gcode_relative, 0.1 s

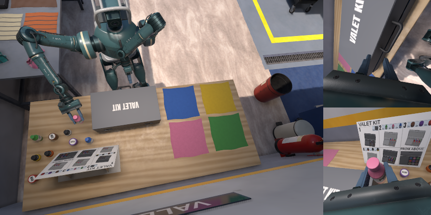R 528 -384 263, 83 10 -55, 13 -99 1, 38. L 316 -4 192, 57 -1 -82, -82 -1 -57, 36. Base. Camera 893 -80 1287, -27 20 -94, 34 94 10

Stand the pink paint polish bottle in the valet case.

T1 G91 G1 X0.0 Y0.0 Z0.0 A0.0 B0.0 C0.0 S32.5
M100 (base) -3.8 -0.1 -2.0
